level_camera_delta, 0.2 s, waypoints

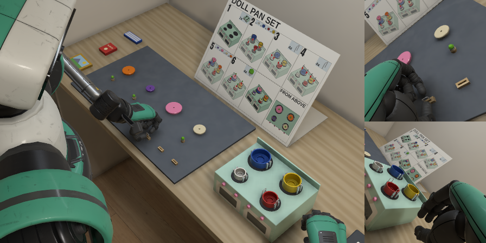R 273 892 536, 4 86 50, 7 -50 86, 12, tips 15 33 124, 21 60 125, 4 61 125, -12 61 122, -28 63 109. L -99 1012 935, 5 100 4, -72 6 -69, 5, tips 18 -33 107, 18 -61 108, 6 -44 74, -10 -40 66, -22 -39 60. Base. Camera 1029, 0 71 70, 100 0 0

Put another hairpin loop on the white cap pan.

R500500500t500500500i500500500m500500500r500500500l500501500 L500500500500500500495t500495500i501506500m500500500r500500499l500499499
